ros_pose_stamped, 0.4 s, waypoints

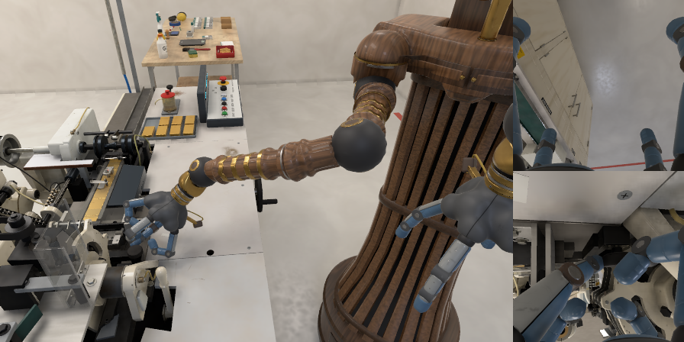R 808 -560 51, 68 -35 -64, 73 35 59, 17, tips 0 -3 180, 34 0 132, 0 34 132, -34 0 132. L 585 148 287, 1 -2 -100, -97 24 -2, 195, tips 0 110 179, 110 0 179, 0 -110 179, -110 0 179. Camera 1097 122 764, -63 -52 -58, -64 77 0
right_pose: {position: {x: 0.8083, y: -0.5598, z: 0.0507}, orientation: {x: 0.565, y: 0.708, z: 0.082, w: 0.416}}
right_gripper: {position: 0.0172}
right_thumb: {thumb_x: 0.0000, thumb_y: -0.0027, thumb_z: 0.1799}
right_index: {index_x: 0.0345, index_y: 0.0002, index_z: 0.1320}
right_middle: {middle_x: 0.0001, middle_y: 0.0340, middle_z: 0.1322}
right_ring: {ring_x: -0.0344, ring_y: 0.0001, ring_z: 0.1320}
left_pose: {position: {x: 0.5847, y: 0.1477, z: 0.2865}, orientation: {x: 0.616, y: -0.788, z: 0.014, w: 0.002}}
left_gripper: {position: 0.1954}
left_thumb: {thumb_x: 0.0000, thumb_y: 0.1098, thumb_z: 0.1788}
left_index: {index_x: 0.1099, index_y: 0.0000, index_z: 0.1788}
left_middle: {middle_x: 0.0000, middle_y: -0.1099, middle_z: 0.1788}
left_ring: {ring_x: -0.1098, ring_y: 0.0000, ring_z: 0.1788}

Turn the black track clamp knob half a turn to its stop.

right_pose: {position: {x: 0.8044, y: -0.5445, z: 0.0474}, orientation: {x: 0.562, y: 0.710, z: 0.086, w: 0.415}}
right_gripper: {position: 0.0025}
right_thumb: {thumb_x: 0.0000, thumb_y: 0.0023, thumb_z: 0.1779}
right_index: {index_x: 0.0345, index_y: 0.0002, index_z: 0.1319}
right_middle: {middle_x: 0.0000, middle_y: 0.0338, middle_z: 0.1323}
right_ring: {ring_x: -0.0346, ring_y: 0.0001, ring_z: 0.1319}
left_pose: {position: {x: 0.5847, y: 0.1493, z: 0.2862}, orientation: {x: 0.617, y: -0.787, z: 0.014, w: 0.002}}
